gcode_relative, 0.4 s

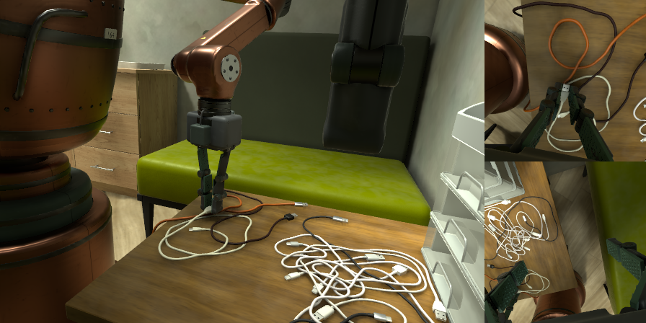R 693 -246 271, 0 0 -100, 0 -100 0, 138. L 456 67 38, 0 0 -100, 97 -24 0, 15. Camera 687 -469 305, -29 91 -29, 95 32 6

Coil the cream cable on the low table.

T2 G91 G1 X5.2 Y0.9 Z-5.6 A0.4 B0.2 C-0.4 S0.0
